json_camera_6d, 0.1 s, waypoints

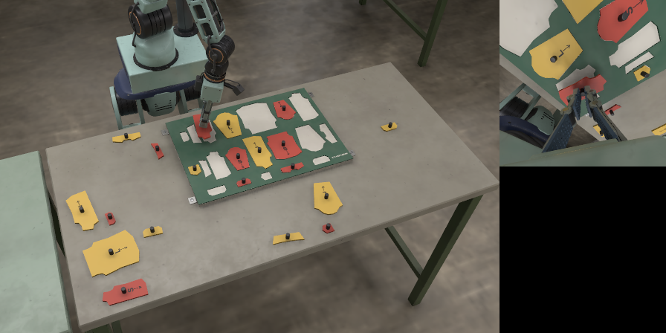R -147 -150 1660, -23 64 73, -1 75 -66, 11. Base. Camera 1222, 2 -66 -76
{"arm": {"position": [-0.147, -0.150, 1.660], "rotation": [0.973, 0.156, 0.168, -0.006, 0.751, -0.661], "gripper": 0.011}, "base": [0.000, 0.000, 0.000]}

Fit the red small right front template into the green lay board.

{"arm": {"position": [-0.137, -0.147, 1.684], "rotation": [0.965, 0.048, 0.258, 0.135, 0.751, -0.646], "gripper": 0.000}, "base": [0.000, 0.000, 0.000]}
